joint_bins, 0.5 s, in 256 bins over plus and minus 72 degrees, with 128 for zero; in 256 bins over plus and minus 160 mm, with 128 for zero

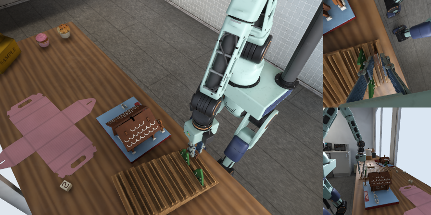R joints -17 23 -2 135 1 23 114, 351 87 885, -1 0 -100, -99 17 0, 22. Torso joints 381. Base. Camera 727 341 1690, -40 -48 -78, -77 63 0

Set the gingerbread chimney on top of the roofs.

129 130 128 128 129 126 127 41 128 128 128 128
